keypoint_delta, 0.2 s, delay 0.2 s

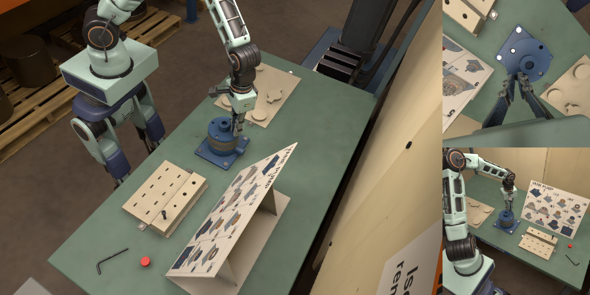R 85 798 720, 0 100 0, -37 0 93, 10. Base. Camera 924, 3 78 62, 100 -4 0

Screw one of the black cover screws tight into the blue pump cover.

R500500501493499481508500515 B500500500
